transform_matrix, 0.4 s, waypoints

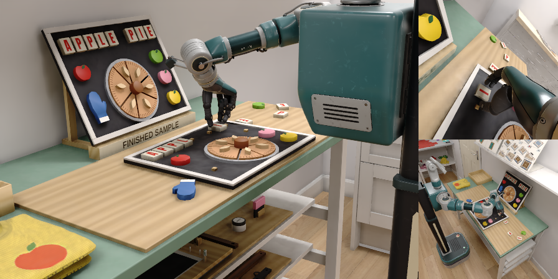R 557 -280 52, 0 0 -100, -1 -100 0, 42, tips 14 18 124, 23 76 126, 6 75 125, -10 41 62, -21 39 56. Base. Camera -315 965 480, 56 -77 -30, -81 -58 -2
matrix: 1.000 -0.007 0.000 0.557 -0.007 -1.000 -0.004 -0.280 0.000 0.004 -1.000 0.052; gripper: 0.042; thumb: 0.014 0.018 0.124; index: 0.023 0.076 0.126; middle: 0.006 0.075 0.125; ring: -0.010 0.041 0.062; little: -0.021 0.039 0.056
base: 0.000 0.000 0.000

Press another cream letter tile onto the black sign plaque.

matrix: 1.000 -0.007 -0.001 0.559 -0.007 -0.996 0.089 -0.258 -0.002 -0.089 -0.996 0.048; ring: -0.010 0.041 0.065; little: -0.022 0.039 0.058
